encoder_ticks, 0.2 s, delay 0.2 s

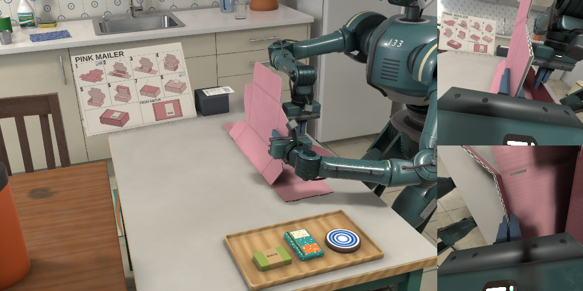R joints 82 10 -86 95 80 -94 -7, 411 30 859, 5 -2 -100, 100 2 4, 3. L joints 39 36 -36 78 136 -69 -88, 513 101 923, 1 -100 0, -100 -1 -9, 3. Torso joints 318. Base. Camera 1000 1309 1515, -22 -87 -43, -96 27 -4
2980,2160,1070,3130,2955,977,1974,3,2497,2454,1633,2933,3594,1260,1042,3,318,0,0,2048

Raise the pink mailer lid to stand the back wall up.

2978,2167,1071,3132,2948,985,1979,0,2533,2432,1626,2872,3596,1235,1071,0,317,0,0,2048
